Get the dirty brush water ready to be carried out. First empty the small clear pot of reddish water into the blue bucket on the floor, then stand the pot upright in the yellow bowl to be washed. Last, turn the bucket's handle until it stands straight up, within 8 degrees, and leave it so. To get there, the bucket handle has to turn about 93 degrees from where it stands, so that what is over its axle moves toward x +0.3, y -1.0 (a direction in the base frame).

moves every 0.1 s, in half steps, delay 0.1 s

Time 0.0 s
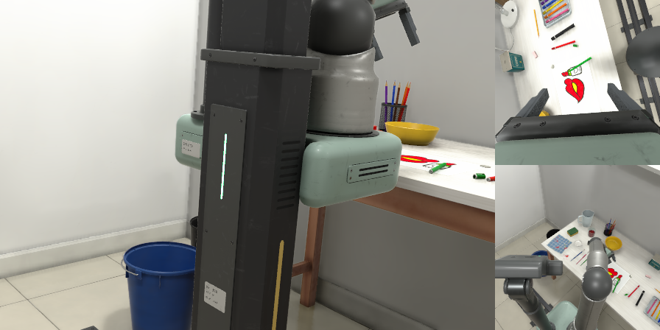C512 R586493562547587488423534447110e542394494

hold
B500503500
B500510500
B500520500
B500530500
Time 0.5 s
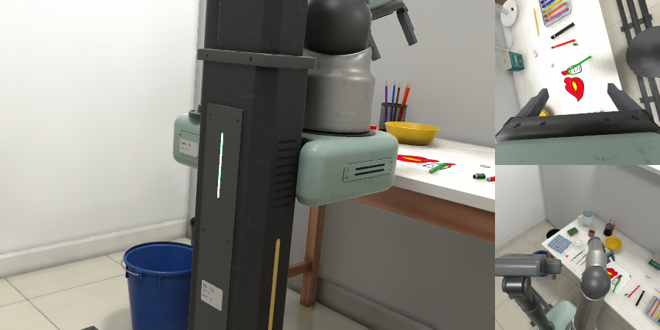C512 R583493565547588488423534447110e539394497

B501539500
B501547500
B500553500
B500559500
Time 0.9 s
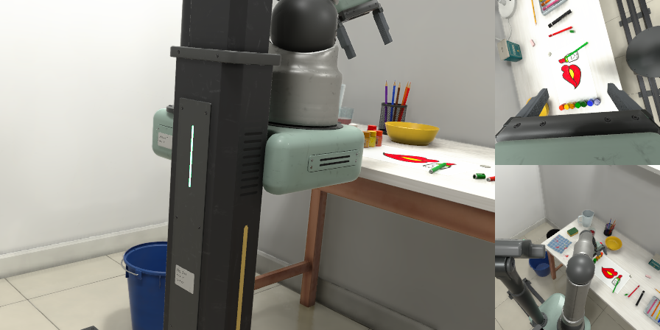C512 R569493579547587488423534447110e525394511

B501563501
B501566501
B500566500
B500566500
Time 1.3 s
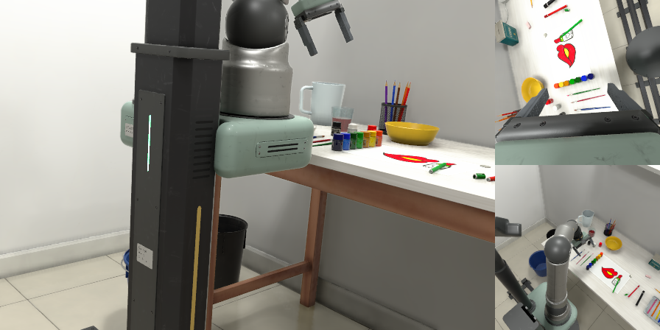C512 R548493600547587488423534446110e505394532

B501565500
B501562500
B500557500
B501551500
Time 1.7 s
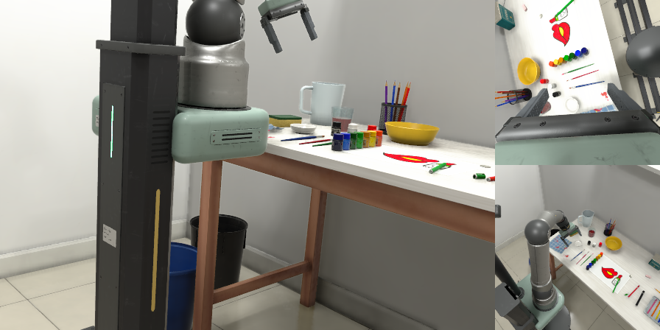C512 R529493620547587488423534446110e486394552

B501544500
B500536500
B500527501
B500517500
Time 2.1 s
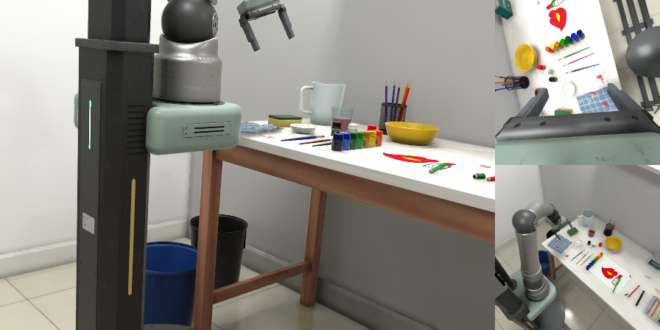C512 R517493632547587488423534446110e474394564

B500508500
hold
hold
R506498504500498500484
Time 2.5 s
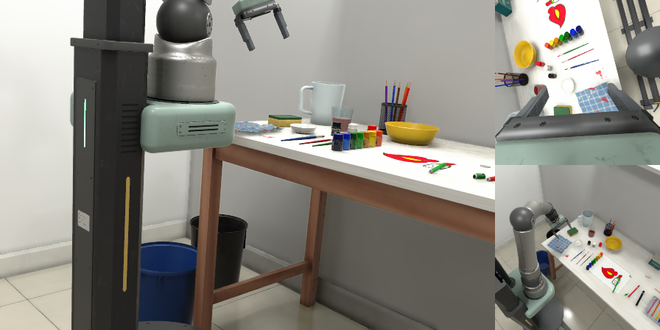C512 R516493633547587488423534446110e473394565

R510498510498494498500
R518498518496488498500
R528496523494482498500
R539496531492478496500
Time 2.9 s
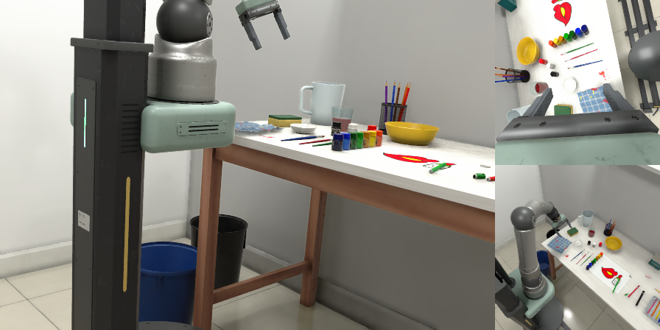C512 R519492636549587489427533440094e473394567

R545498539490472496500
R551500547490468496500
R555504549490466494500
R555510551490466494500
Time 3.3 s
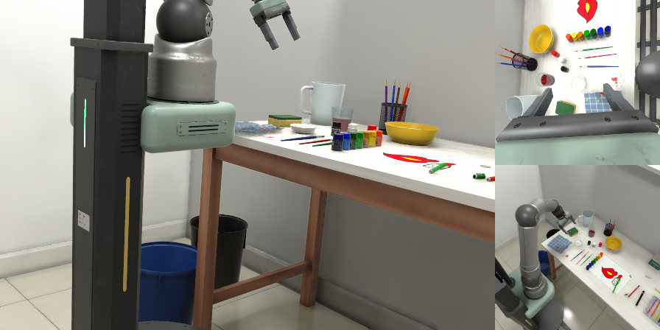C512 R531492647554584494446529421094e477397575

R553514549488466494500
R553516549488466494500
R553520549490466496500
R551526547490464496500
